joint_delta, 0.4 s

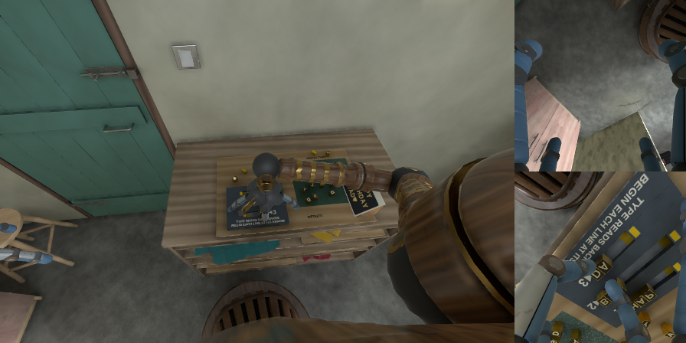R joints 61 54 -111 129 50 -99 87, 443 -144 70, 0 0 -100, 97 -24 0, 26, tips 0 -23 179, 132 0 169, 0 24 180, -132 0 168. L joints -72 -66 102 133 79 -115 110, 365 556 300, 0 0 -100, 0 -100 0, 195, tips 0 110 179, 110 0 179, 0 -110 179, -110 0 179. Torso joints 414. Base. Head -16 55. Camera 104 -17 848, 55 -16 -82, -28 -96 0

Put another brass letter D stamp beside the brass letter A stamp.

R620508500522508491568501t500500500i513500490m500500499r487500490 L500500501500501500500500 B500500500 E501500
